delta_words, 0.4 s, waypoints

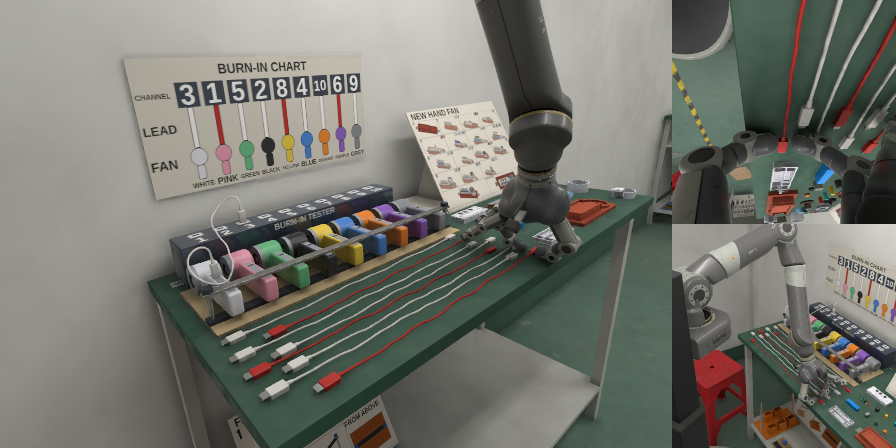R 365 335 712, 18 93 31, -67 -11 73, 16, tips 0 -20 157, 30 125 157, 0 19 160, -30 125 157. Base. Camera 341, -2 33 94, 100 7 0

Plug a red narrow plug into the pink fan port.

R left 2 down 4 tipaway 0 close 7t500503501i500501499m500495500r500500500 B500500500
